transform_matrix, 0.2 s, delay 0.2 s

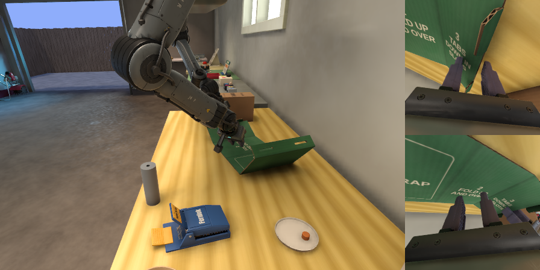R 182 13 53, 47 51 -72, -74 67 -1, 30. L 219 222 50, 44 -19 -88, -8 97 -24, 36. Base. Camera -129 -748 447, 19 89 -40, 98 -22 -3
right matrix: -0.483 -0.740 0.468 0.182 -0.538 0.673 0.508 0.013 -0.691 -0.006 -0.723 0.053; gripper: 0.030
left matrix: -0.895 -0.078 0.440 0.219 -0.176 0.966 -0.187 0.222 -0.410 -0.245 -0.879 0.050; gripper: 0.036
base: 0.000 0.000 0.000

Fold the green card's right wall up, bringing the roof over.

right matrix: -0.613 -0.512 0.601 0.161 -0.374 0.859 0.350 -0.020 -0.696 -0.010 -0.718 0.050
left matrix: -0.895 -0.078 0.440 0.219 -0.176 0.966 -0.187 0.222 -0.411 -0.245 -0.878 0.050
